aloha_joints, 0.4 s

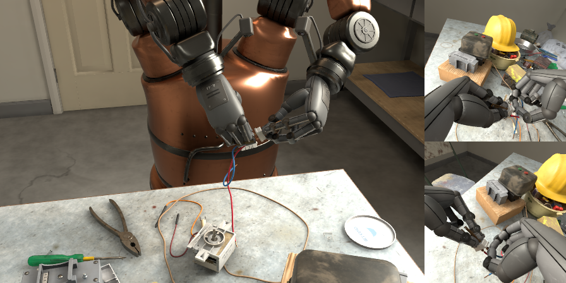R joints -2 31 9 106 -12 19 29, 516 -36 168, -21 49 -84, 97 -2 -25, 0, tips 15 33 91, 16 44 92, 5 37 56, -8 35 50. L joints -28 37 -30 114 103 37 -57, 518 -4 179, -7 -86 -51, -97 -7 25, 0, tips 13 -34 104, 20 -43 106, 5 -43 105, -8 -36 48. Torso joints 13. Camera 1094 -199 519, -85 15 -51, 18 98 0
[-0.491, 0.637, -0.531, 1.995, 1.793, 0.652, -0.997, 0.00, 0.013, -0.034, 0.104, 0.020, -0.043, 0.106, 0.005, -0.043, 0.105, -0.008, -0.036, 0.048, -0.033, 0.538, 0.151, 1.848, -0.204, 0.330, 0.502, 0.00, 0.015, 0.033, 0.091, 0.016, 0.044, 0.092, 0.005, 0.037, 0.056, -0.008, 0.035, 0.050, 0.013]

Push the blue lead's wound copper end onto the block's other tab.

[-0.468, 0.647, -0.519, 2.010, 1.851, 0.696, -1.036, 0.00, 0.014, -0.042, 0.102, 0.020, -0.041, 0.104, 0.005, -0.039, 0.103, -0.008, -0.036, 0.048, -0.033, 0.538, 0.151, 1.848, -0.204, 0.331, 0.502, 0.00, 0.015, 0.036, 0.089, 0.016, 0.040, 0.090, 0.005, 0.037, 0.056, -0.008, 0.035, 0.050, 0.013]
